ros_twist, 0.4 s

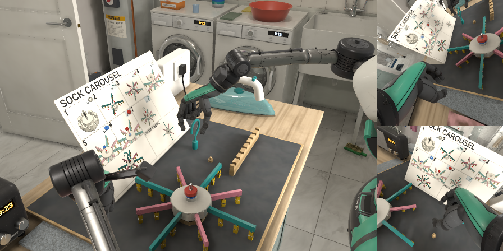R 568 -187 138, -6 30 -95, 99 13 -2, 26, tips 15 18 124, 15 75 125, 7 44 75, -10 40 66, -22 39 60. L 578 188 133, 1 0 -100, -61 79 -1, 24, tips 15 -27 124, 23 -67 125, 6 -66 126, -10 -40 66, -22 -39 60. Base. Camera 201 556 648, 39 -76 -52, -89 -46 0

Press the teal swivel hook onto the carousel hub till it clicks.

right_twist: {linear: {x: 0.081, y: -0.178, z: -0.078}, angular: {x: 0.49, y: 0.15, z: 0.72}}
right_gripper: {position: 0.018}
right_thumb: {thumb_x: 0.001, thumb_y: 0.011, thumb_z: -0.003}
right_index: {index_x: 0.001, index_y: -0.019, index_z: -0.002}
right_middle: {middle_x: 0.001, middle_y: 0.000, middle_z: -0.004}
right_ring: {ring_x: 0.000, ring_y: 0.000, ring_z: -0.003}
right_little: {little_x: 0.001, little_y: 0.001, little_z: -0.003}
left_twist: {linear: {x: 0.000, y: 0.000, z: 0.000}, angular: {x: 0.00, y: 0.00, z: 0.00}}
left_gripper: {position: 0.024}
left_thumb: {thumb_x: 0.000, thumb_y: 0.000, thumb_z: 0.000}
left_index: {index_x: 0.000, index_y: 0.000, index_z: 0.000}
left_middle: {middle_x: 0.000, middle_y: 0.000, middle_z: 0.000}
left_ring: {ring_x: 0.000, ring_y: 0.000, ring_z: 0.000}
left_little: {little_x: 0.000, little_y: 0.000, little_z: 0.000}
cmd_vel: {linear: {x: 0.000, y: 0.000}, angular: {z: 0.000}}
